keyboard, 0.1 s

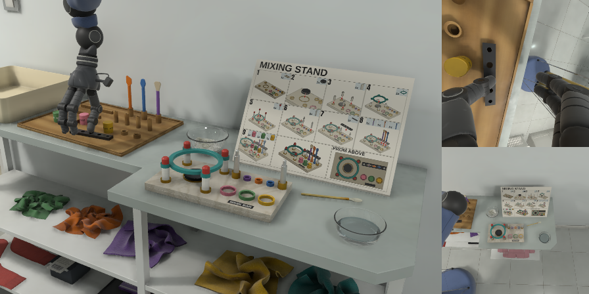R -400 463 1197, -10 95 -30, -30 -31 -90, 79, tips 0 -51 176, 15 51 178, -15 51 178. Base. Camera 518, 1 40 92, 100 -3 0

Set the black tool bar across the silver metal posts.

> d1 w5 z4
